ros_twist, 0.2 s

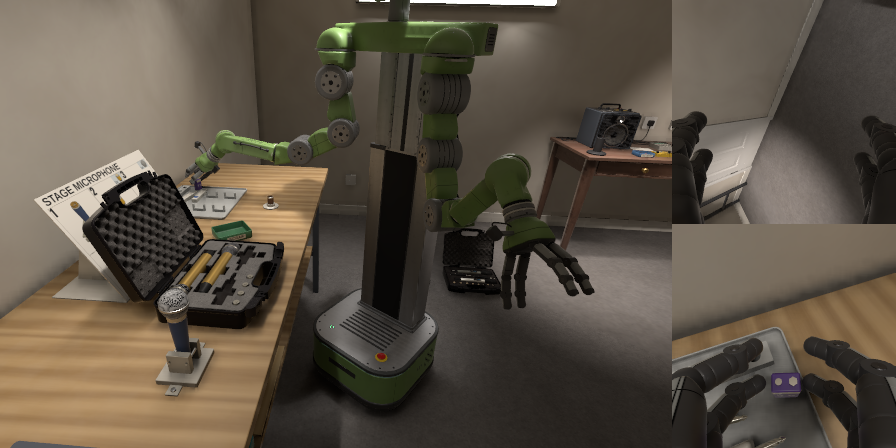R 335 -746 60, 22 -70 -68, -95 -30 0, 34, tips 18 -25 147, 18 25 147, -18 25 147, -18 -25 147. L 408 611 174, 45 56 -70, -28 -65 -71, 126, tips 18 74 147, 18 -74 147, -18 -74 147, -18 74 147. Base. Camera 1099 686 590, -69 -58 -44, -66 76 3

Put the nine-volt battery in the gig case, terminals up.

right_twist: {linear: {x: 0.000, y: 0.000, z: 0.000}, angular: {x: 0.00, y: 0.00, z: 0.00}}
right_gripper: {position: 0.027}
right_thumb: {thumb_x: 0.000, thumb_y: 0.021, thumb_z: 0.000}
right_index: {index_x: 0.000, index_y: -0.019, index_z: 0.000}
right_middle: {middle_x: 0.000, middle_y: -0.022, middle_z: 0.000}
right_ring: {ring_x: 0.000, ring_y: 0.024, ring_z: 0.000}
left_twist: {linear: {x: 0.000, y: 0.000, z: 0.000}, angular: {x: 0.00, y: 0.00, z: 0.00}}
left_gripper: {position: 0.126}
left_thumb: {thumb_x: 0.000, thumb_y: 0.000, thumb_z: 0.000}
left_index: {index_x: 0.000, index_y: 0.000, index_z: 0.000}
left_middle: {middle_x: 0.000, middle_y: 0.000, middle_z: 0.000}
left_ring: {ring_x: 0.000, ring_y: 0.000, ring_z: 0.000}
cmd_vel: {linear: {x: 0.000, y: 0.000}, angular: {z: 0.00}}
